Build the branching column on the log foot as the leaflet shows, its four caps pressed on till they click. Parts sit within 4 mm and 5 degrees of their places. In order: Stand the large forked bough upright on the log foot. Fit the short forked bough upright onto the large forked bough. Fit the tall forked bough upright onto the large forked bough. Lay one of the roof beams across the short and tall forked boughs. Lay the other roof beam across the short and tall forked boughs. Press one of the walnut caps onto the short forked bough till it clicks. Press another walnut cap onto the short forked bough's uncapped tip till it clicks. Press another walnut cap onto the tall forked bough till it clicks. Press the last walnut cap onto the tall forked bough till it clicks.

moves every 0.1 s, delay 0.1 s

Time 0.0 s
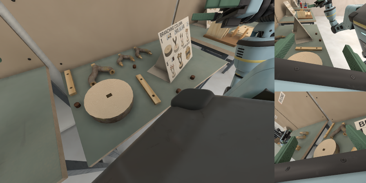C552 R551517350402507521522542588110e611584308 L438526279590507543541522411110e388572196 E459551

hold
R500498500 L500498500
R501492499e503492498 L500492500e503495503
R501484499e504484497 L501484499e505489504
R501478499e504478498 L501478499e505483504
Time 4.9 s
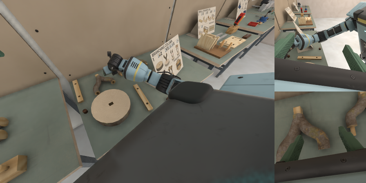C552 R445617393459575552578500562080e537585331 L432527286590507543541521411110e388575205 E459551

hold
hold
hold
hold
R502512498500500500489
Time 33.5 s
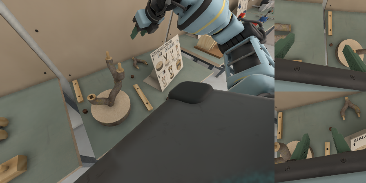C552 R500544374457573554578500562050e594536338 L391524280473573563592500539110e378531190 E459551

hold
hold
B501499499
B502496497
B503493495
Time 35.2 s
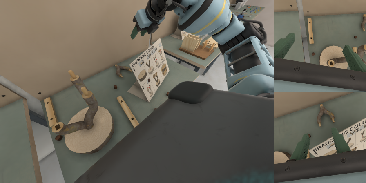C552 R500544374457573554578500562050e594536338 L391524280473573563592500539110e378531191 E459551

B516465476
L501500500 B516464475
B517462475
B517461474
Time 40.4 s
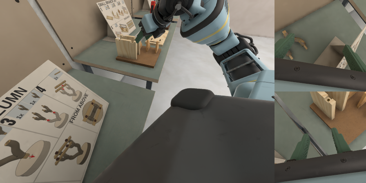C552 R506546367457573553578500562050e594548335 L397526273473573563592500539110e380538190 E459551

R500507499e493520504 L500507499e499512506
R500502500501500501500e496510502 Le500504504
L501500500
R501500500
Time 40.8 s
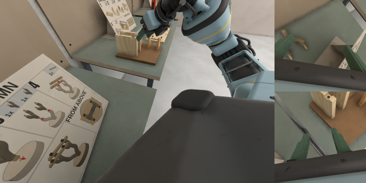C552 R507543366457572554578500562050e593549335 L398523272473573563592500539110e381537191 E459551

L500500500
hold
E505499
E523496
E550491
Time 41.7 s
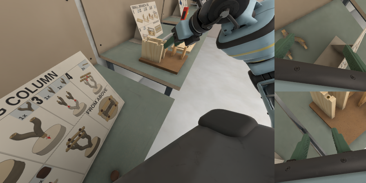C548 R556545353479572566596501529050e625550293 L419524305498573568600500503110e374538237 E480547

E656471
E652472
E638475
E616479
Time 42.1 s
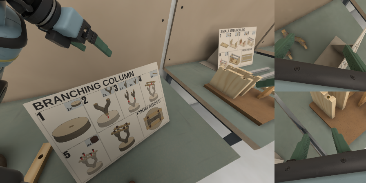C541 R619547290525572564593500464050e636552200 L483527338541573554580500440110e405540312 E519540

E587484
E554490
hold
hold
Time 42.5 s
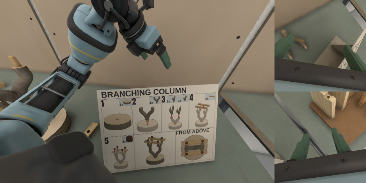C537 R633548242546572551574500432050e616554152 L523528336558573536553500415110e441542340 E540536

hold
hold
hold
hold
L501510508495497503494e494496500
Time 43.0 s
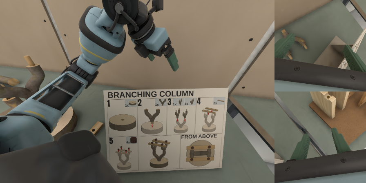C537 R633549240547572550572500431050e614554150 L525528335559573535551500414110e443542341 E541536

L501522517490493506486e487493500
L501532524487489507500e486494500
L501539527485487509491e495500500
L501544527485485510500
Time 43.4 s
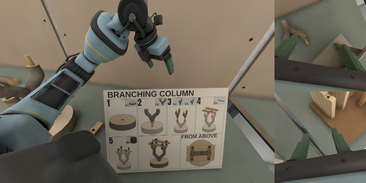C537 R633548240547572550572500431050e614554150 L525541345545585527564491424087e439540341 E541536

L502547526486483510492
L501549525488482510500
L501549524490482509494
L502548524492482509500
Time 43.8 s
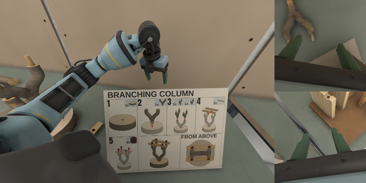C537 R633549240547572550572500431050e614554150 L526563356525595519583489445073e444546341 E541536

L502546523493481509500
L501542521494482509500
L501536518496484507500
L501528514498488505500
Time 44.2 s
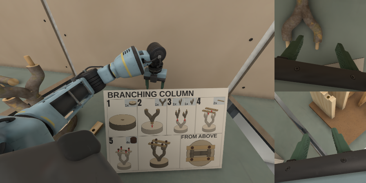C537 R633549240547572550572500431050e614554150 L527581366508599514595496471073e452552340 E541536

L501521510499491504500
L501511506500495502500
hold
hold
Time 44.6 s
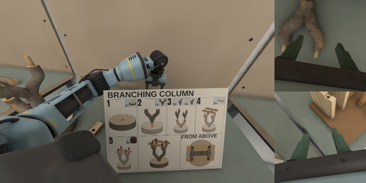C537 R633549240547572550572500431050e614554150 L527587369503599514598500479073e454553340 E541536

hold
L500511494500500500489
L499523488500500500475
L498528485
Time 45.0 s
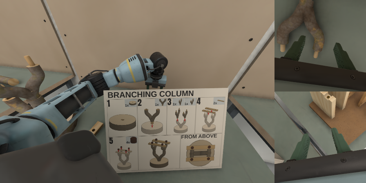C537 R633549240547572550572501431050e614554150 L527592366503599514598500479051e453556339 E541536

L498528485500501500496
L499526488
L500522492
L500518495
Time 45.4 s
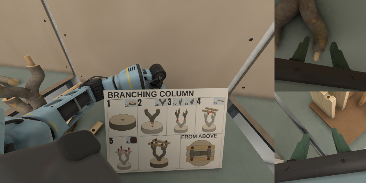C537 R633549240547572550572501431050e614554150 L527603361503599514598500478047e450562339 E541536

L499516497
L499510499
hold
hold
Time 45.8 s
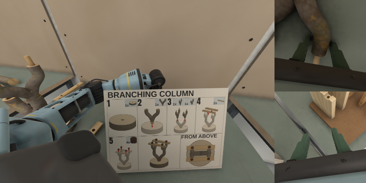C537 R633549240547572550572500431050e614554150 L527607360503599514598500478047e450564338 E541536

L500499500500500500460
L500500500500500500460
L500500500500500500460
hold
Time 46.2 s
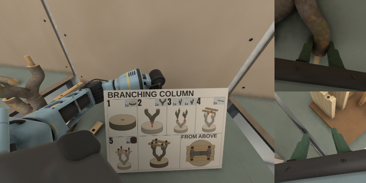C537 R633549240547572550572500431050e614554150 L527607360503599514598500478031e450564338 E541536

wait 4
L500485500500499500500
L499469499498497499500
L496456496493491496500
L492451494487485494500e492480504
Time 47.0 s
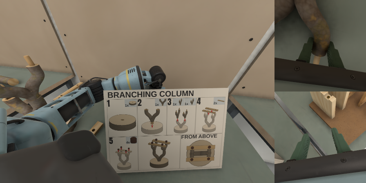C537 R633549240547572550572501431050e614554150 L526599359505599511598498482031e449560339 E541536

L491446494486482493500e489471505
L490443494487480493500e486464505
L490442494490480493500e484465503
L489442495493481493500e484467501
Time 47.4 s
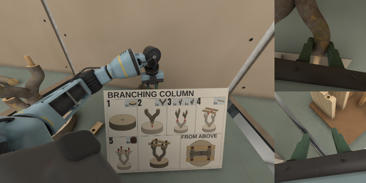C537 R633548240547572550572500431050e614554150 L522575357515599494598486512031e443546341 E541536

L489442495497483495500e486468499
L488444495500485496500e488467498
R500500500e500502502 L488445494502487497500e487463495
Re500498501 L486445491505490499500e489462494
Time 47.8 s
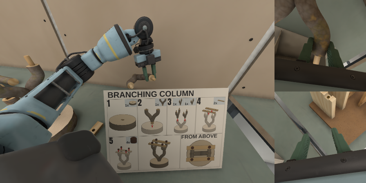C537 R633548240547572550572501431050e614554150 L517549354524597495591479536031e437531340 E541536

L484447485509494501500e490461491
L482453479511499504500e492466490
L480462472513508507500
L479474467513516510500
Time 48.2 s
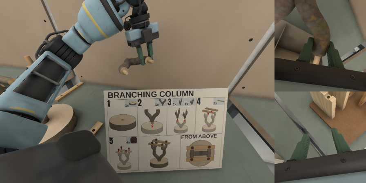C537 R633549240547572550572500431050e614554150 L509528347522597510589476538031e433517336 E541536

L480483467510521511500e495480492
L483490470506524512500e492476489
L485493474502524512500e492478489
L488495478499523511500e494481490
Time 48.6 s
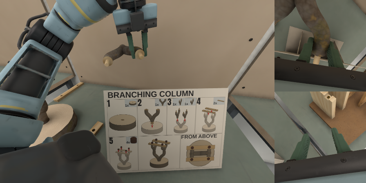C537 R633549240547572550572501431050e614554150 L501521333511598519599488504031e430508332 E541536

L491496482498519509500e495485491
L493497487498514506500e496489493
L496498493498508503500e498494496
hold
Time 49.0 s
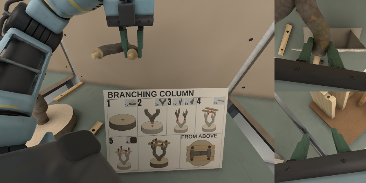C537 R633548240547572550572500431050e614554150 L497520326504599514598499479031e428503329 E541536

hold
hold
L500499500501500501500
R500494500e500498503 L499494500e500494499
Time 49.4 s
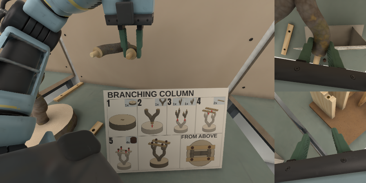C537 R633548240547572550572500431050e614554150 L497520326504599513598499478031e428503329 E541536

R499486499e499493505 L499486499501500500500e498486498
R499478499e499486505 L499478499e498479497
R500475500e499482506 L499474499e500477496
R500474500e500482507 L500474500e501477496
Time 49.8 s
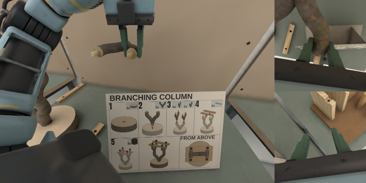C537 R634548241547572550572501431050e615555154 L498519327504599514598500478031e429501329 E541536

R500477500e499483506 L501477500e501479497
R500480500e499483503 L501479501e500479497
R500484501e498484501 L501483501e499481498
R501492501e498488499 L501491501e499487500
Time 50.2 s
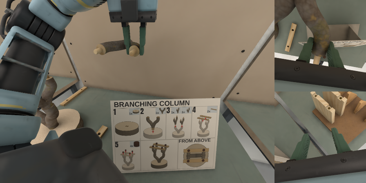C537 R636547243547572550572501431050e616557157 L500518329504599514598500478031e431501330 E541536

Re499496499 Le499495501
hold
R499499500500500500500
hold
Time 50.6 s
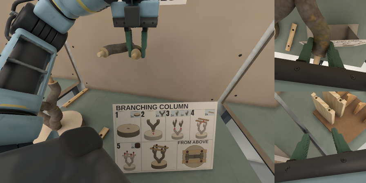C537 R637549244547572550572500431050e617559158 L500521330503599514598500478031e431503331 E541536

hold
B499501500
B497503500
B494506500
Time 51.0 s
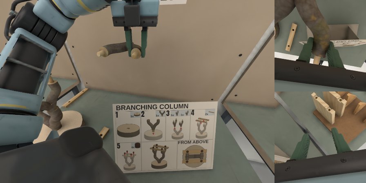C537 R636549244547573550572501431050e616559158 L500520330503599514598500478031e431503331 E541536

B491510500
L498499500500500500500 B488513500
B485516500
B483519500
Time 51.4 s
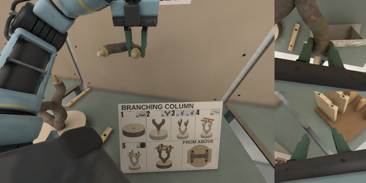C537 R636549244547573550572500431050e616559158 L500520330503599514598500478031e431503331 E541536

R500500499 B480522500
B478525500
B475527499
B473529499
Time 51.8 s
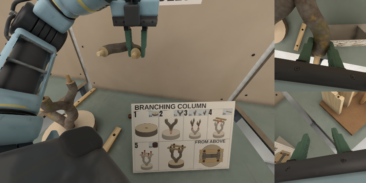C537 R637549244547573550572500431050e616559158 L500520330503599514598500478031e431503331 E541536

B471531500
B469533500
B468535500
R499499500 B467536500
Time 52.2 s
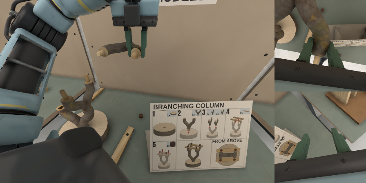C537 R637549244547572550572500431050e616559158 L500520330503599514598500478031e431503331 E541536

B466537500
B465538499
B465538499
B465539500
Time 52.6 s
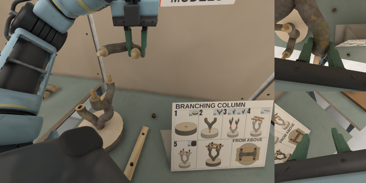C537 R637549244547572550572500431050e617559158 L500520330503599514598500478031e431503331 E541536

B465539500
B465538500
B465537500
B466537499
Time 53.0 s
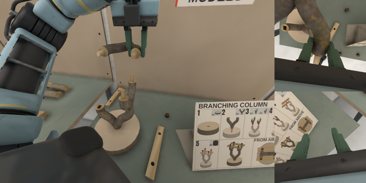C537 R637549244547572550572500431050e617559158 L500520330503599514598500478031e431503331 E541536

B467535499
B468534500
B470532500
B472530500
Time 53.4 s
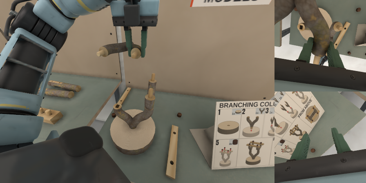C537 R637549244547572550572500431050e617559158 L500520330504599514598500478031e432503331 E541536

L501500500 B474528500
B477526500
B479524499
B481521499
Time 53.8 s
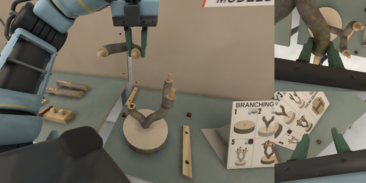C537 R637549244547572550572500431050e617559158 L500520330504599514598500478031e432503331 E541536

B484517500
B487514500
B489511500
B492508500
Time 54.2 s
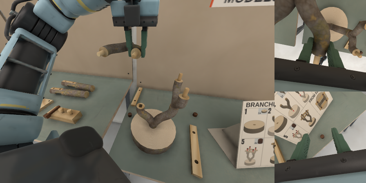C537 R637549244547572550572500431050e617559158 L500520330504599514598500478031e431503331 E541536

B496505500
hold
hold
hold
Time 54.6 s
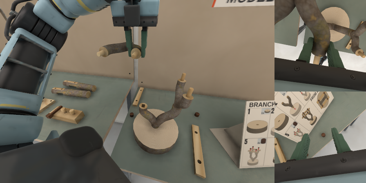C537 R637549244547572550572500431050e616559158 L500520330504599514598500478031e431503331 E541536

hold
hold
hold
hold
L501503500495496497500
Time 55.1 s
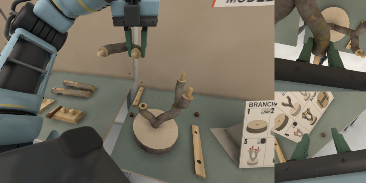C537 R637549244547572550572500431050e617559158 L500520330503599514598500478031e431503331 E541536

L503506501490491493500
L504508503485487490500
L505509503482485489500
L505510503481484488500
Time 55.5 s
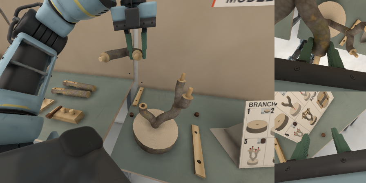C537 R637549244547572550572500431050e617559158 L502523331514599497599486494031e427509333 E541536

L506510503481484487500
L506509503481483487500
L506509504481483488500e481526504
L506508504480484487500
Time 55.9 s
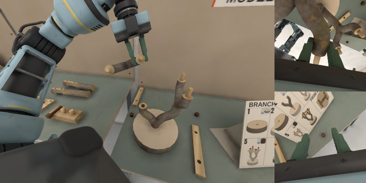C537 R637549244547572550572500431050e617559158 L505528332536590475592470525031e419520335 E541536

L506508505480484487500
L506507506481483487500
L506507506481483488500
L505507506480484488500
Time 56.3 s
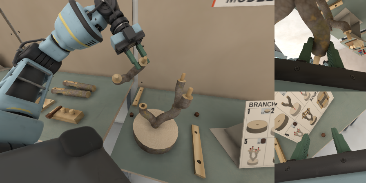C537 R637549244547572550572500431050e617559158 L507531334560571463575466557031e408530334 E541536

L505507507480484487500
L506507508481483487500
L505507508481483487500
L505507508480484487500
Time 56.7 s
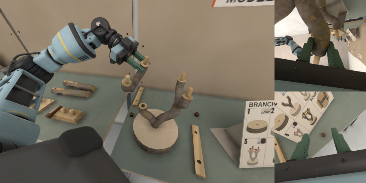C537 R637549244547572550572500431050e617559158 L510534337581545463551475582031e398538330 E541536

L504507509481484487500
L504506509482485489500
L503506508485487490500
L502510505490492494500
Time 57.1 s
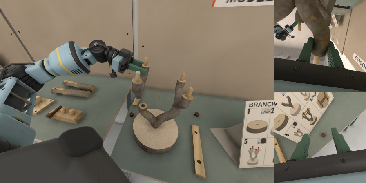C537 R637549244547572550572500431050e617559158 L512537341595520474527494596031e390543325 E541536

L500514502495496497500
L500511500
L500506500
L500503500499500500500
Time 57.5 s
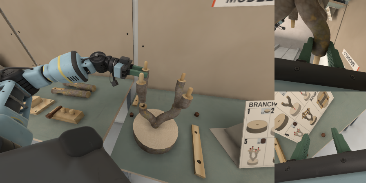C537 R637549244547572550572500431050e617559158 L512542342597514479521499598031e389544324 E541536

hold
hold
hold
L501500500
L503501501
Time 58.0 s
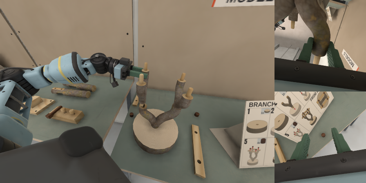C537 R637549244547572550572500431050e617559158 L512542342597514479521500598031e389544324 E541536

L504502502
L503503502500501500500
L502504501
L501504500
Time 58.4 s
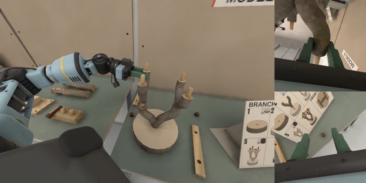C537 R637549244547572550572500431050e617559158 L514544343597514478522500598031e390544325 E541536

L500505500499500500500
L500505499
L500505500
L500505500
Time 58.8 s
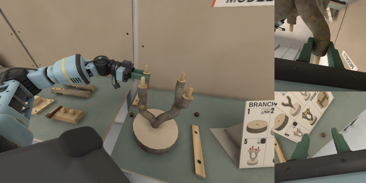C537 R637549244547572550572500431050e617559158 L514546343597514478522500598031e390545325 E541536

L500505500
L500505500
L500505500
L500505500
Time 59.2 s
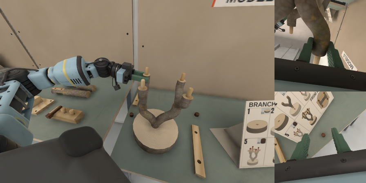C537 R637549244547572550572500431050e617559158 L514548343597514478522500598031e390545325 E541536

L500504499
L500504499
L500505500
L499505500
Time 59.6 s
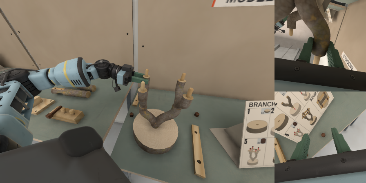C537 R637549244547572550572500431050e617559158 L514550343597514478522500598031e390545325 E541536

L500504500
hold
L501500500
hold
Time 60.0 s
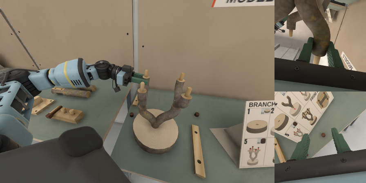C537 R637549244547572550572500431050e617559158 L514551343597514478522501598031e390545324 E541536

hold
hold
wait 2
R492508509500499500503 L501500499500500500519
R484517519499497501506 L499500499
